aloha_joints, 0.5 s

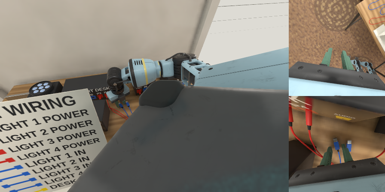R joints 77 58 -69 102 -113 82 -118, 481 -347 30, 6 -2 -100, -34 -94 0, 31. L joints 86 125 -52 118 111 -75 -1, 288 570 332, 35 0 -94, -1 -100 0, 30. Torso joints 436. Base. Head -58 48. Camera 140 -67 565, 36 -57 -74, -85 -53 0
[1.498, 2.178, -0.903, 2.060, 1.932, -1.318, -0.016, 0.28, 1.350, 1.020, -1.208, 1.776, -1.974, 1.430, -2.068, 0.28, 0.436, 0.000, 0.000, 0.000, -1.011, 0.838]

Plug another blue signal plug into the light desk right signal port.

[1.497, 2.176, -0.901, 2.060, 1.931, -1.318, -0.014, 0.28, 1.322, 1.002, -1.222, 1.739, -2.001, 1.388, -2.079, 0.28, 0.436, 0.000, 0.000, 0.000, -1.010, 0.837]
